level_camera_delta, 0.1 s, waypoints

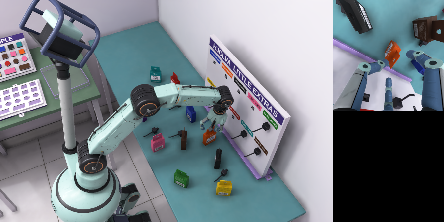R 204 1269 957, -6 99 9, -53 -11 84, 62, tips 0 -9 146, 46 27 147, -47 27 147. Base. Camera 2231, -2 76 64, 100 2 0

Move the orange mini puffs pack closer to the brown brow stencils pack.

R500535500501501500501t500499501i500500500m500500500 B500500500
